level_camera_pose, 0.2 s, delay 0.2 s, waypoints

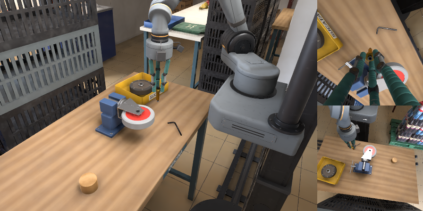R 9 472 847, -1 100 0, 91 1 -41, 23. Base. Camera 649, 1 55 83, 100 -2 0
R502618462499600500591501459023 B500500500

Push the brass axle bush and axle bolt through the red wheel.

R495602450500600500598500522014
